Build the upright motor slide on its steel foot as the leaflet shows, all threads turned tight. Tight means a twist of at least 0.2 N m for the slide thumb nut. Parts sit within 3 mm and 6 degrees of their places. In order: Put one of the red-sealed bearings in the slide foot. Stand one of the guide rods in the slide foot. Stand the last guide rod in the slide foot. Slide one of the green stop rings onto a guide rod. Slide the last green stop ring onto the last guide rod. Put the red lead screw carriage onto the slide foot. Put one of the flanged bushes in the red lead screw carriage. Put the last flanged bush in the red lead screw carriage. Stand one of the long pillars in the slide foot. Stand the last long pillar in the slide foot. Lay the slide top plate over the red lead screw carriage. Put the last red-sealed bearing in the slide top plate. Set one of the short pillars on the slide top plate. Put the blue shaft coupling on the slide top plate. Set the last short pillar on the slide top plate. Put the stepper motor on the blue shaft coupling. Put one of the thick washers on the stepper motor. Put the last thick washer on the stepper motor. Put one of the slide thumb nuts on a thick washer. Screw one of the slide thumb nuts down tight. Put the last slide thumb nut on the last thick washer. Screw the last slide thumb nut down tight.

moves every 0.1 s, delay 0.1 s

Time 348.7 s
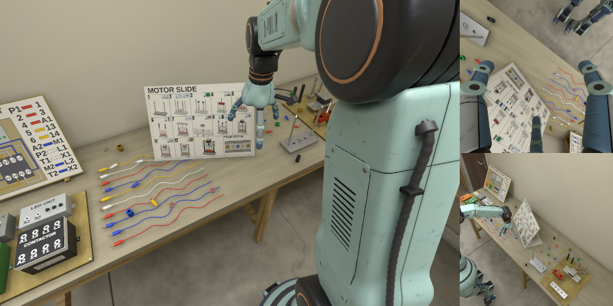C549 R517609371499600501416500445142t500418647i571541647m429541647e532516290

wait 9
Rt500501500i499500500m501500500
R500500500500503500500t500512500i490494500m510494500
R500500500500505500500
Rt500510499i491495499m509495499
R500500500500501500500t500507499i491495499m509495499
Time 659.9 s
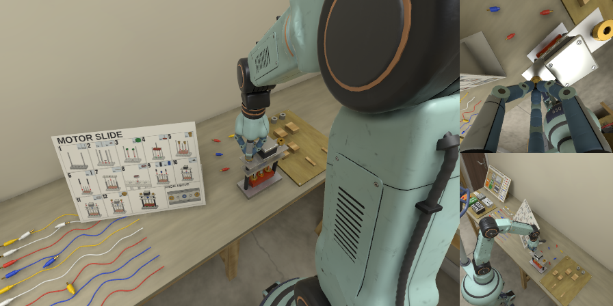C549 R513624357500600500585500447006t500487647i509504647m491505648e531515285

R500500500500445501500
R500500499500445501500
R500500500500445500500
R500501500499445500500
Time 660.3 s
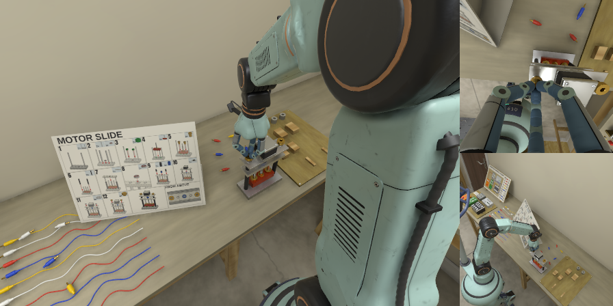C549 R513623357500600500596500526005t500488647i508504647m491505648e531515285

R500501500499444500500
R500500500500444500500
R500500500500445501500
R500500500499445501500
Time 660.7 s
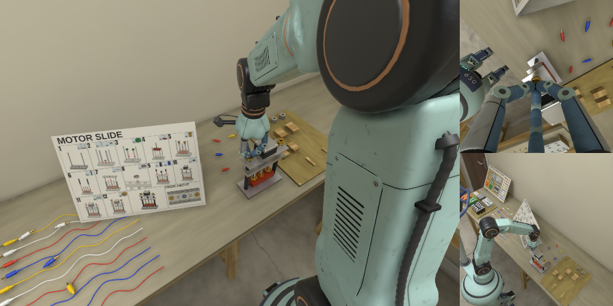C549 R513624357500600500545500589005t500488647i508504647m491505648e531515285

R500500500499445500500
R500500500500445500500
R500500500500445500500
R500500500500445500500
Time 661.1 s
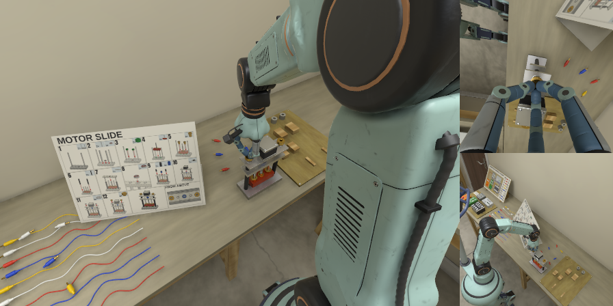C549 R513623357500600500464500593005t500488647i508504647m491505648e531515285

R500501500499444500500
R500501500499444500500
R500500500500444500500
R500500500500445501500
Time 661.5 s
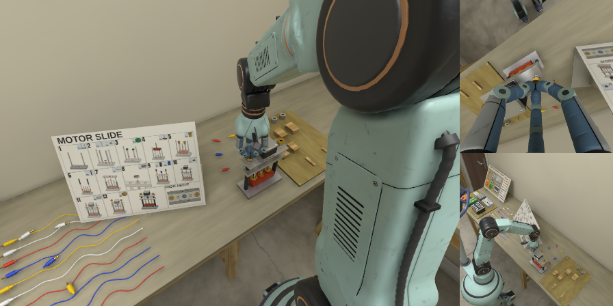C549 R513624357500600500407500536005t500488647i508504647m491505648e531515286

R500500500499445501500
R500500500500446500500
R500500500500446500500
R500500500500445500500
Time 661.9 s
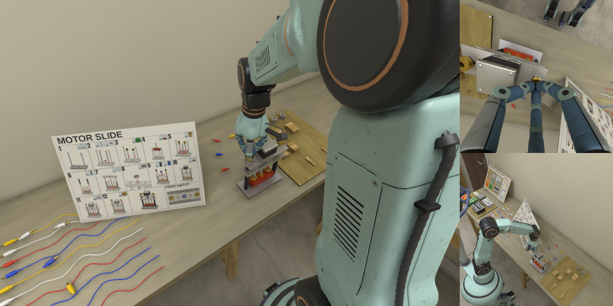C549 R513624357500600500411500455005t500488647i508504647m491505648e531515285

R500500500500444500500
R500500500500444500500
R500501500499449500500
R500508500499468500500
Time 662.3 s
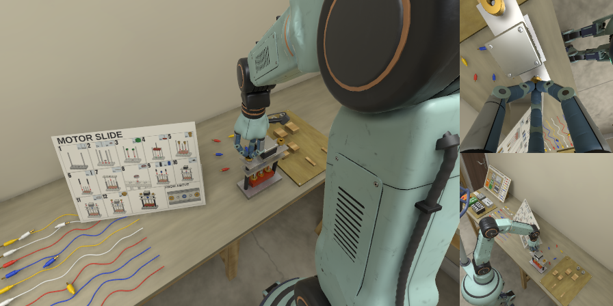C549 R513624357500600500473500404005t500488647i508504647m491505648e531515285

R500513500500492500500
R501512500500521500500
R501512500500545500500i500501500
R501512501500555500500
